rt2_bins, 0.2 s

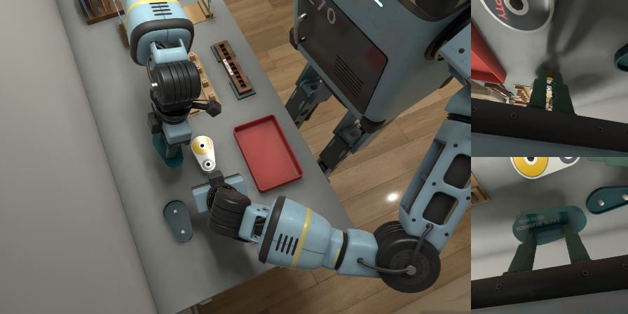R 477 -46 129, 26 -3 -96, 14 99 1, 41. L 420 54 46, -14 -62 -77, 97 -24 1, 9. Base. Camera 530 330 856, -21 -34 -92, -85 53 0

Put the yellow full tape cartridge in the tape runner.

0 128 128 128 128 128 128 183 149 146 141 127 129 131 254 128 128 128
